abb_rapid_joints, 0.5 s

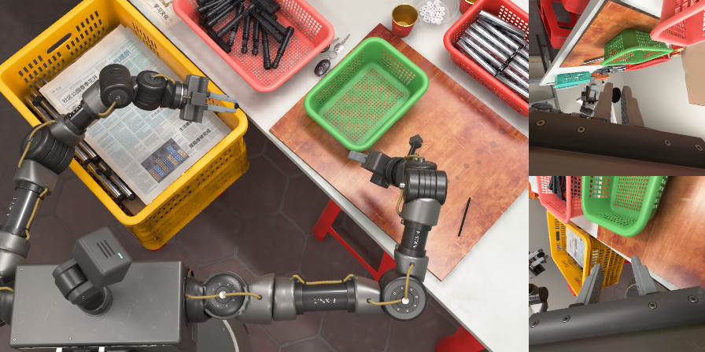R joints 100 95 -73 90 -83 35 -65, 415 -581 158, 50 54 -68, -14 -73 -67, 42. L joints 82 -10 -56 63 -57 4 37, 555 -268 194, -2 -91 -41, 89 -20 40, 14. Torso joints 520. Camera -242 -405 1867, 34 3 -94, -1 -100 -4
T_ROB_R: MoveAbsJ [99.7,95.1,-73.5,90.2,-83.0,34.5,-64.5], vmax, fine, tool0;
T_ROB_R: g_MoveTo 42.5;
T_ROB_L: MoveAbsJ [82.1,-9.5,-56.4,63.1,-56.7,4.1,37.5], vmax, fine, tool0;
T_ROB_L: g_MoveTo 14.1;
Set_torso [519.9];

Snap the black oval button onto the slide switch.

T_ROB_R: MoveAbsJ [60.3,97.6,-39.6,86.7,-84.1,32.3,-77.5], vmax, fine, tool0;
T_ROB_L: MoveAbsJ [84.5,-8.2,-59.5,64.0,-55.8,6.7,30.0], vmax, fine, tool0;
T_ROB_L: g_MoveTo 10.5;
